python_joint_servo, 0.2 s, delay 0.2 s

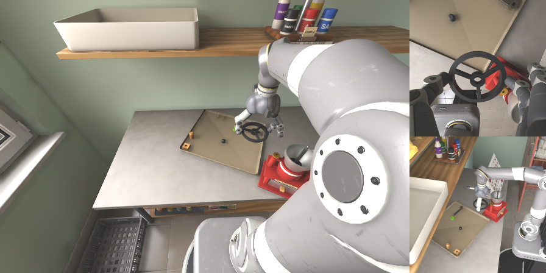R joints 17 -7 7 111 -28 88 56, 448 -74 1074, 2 -5 -100, -1 -100 5, 105, tips 0 -65 176, 30 100 175, 0 63 178, -30 95 176. Torso joints 635. Base. Camera 19 154 1504, 68 -3 -73, -4 -100 0
arm.servo_j([0.295, -0.114, 0.127, 1.935, -0.481, 1.532, 0.971])
arm.gripper.move(0.105)
arm.move_thumb(0.000, -0.065, 0.176)
arm.move_index(0.030, 0.100, 0.175)
arm.move_middle(0.000, 0.063, 0.178)
arm.move_ring(-0.030, 0.095, 0.176)
torso.move(0.635)
base.move(0.000, 0.000, 0.000)

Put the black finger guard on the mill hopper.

arm.servo_j([0.365, -0.171, -0.010, 1.864, -0.558, 1.708, 0.539])
arm.gripper.move(0.089)
arm.move_thumb(0.000, -0.052, 0.176)
arm.move_index(0.030, 0.099, 0.175)
arm.move_middle(0.000, 0.043, 0.177)
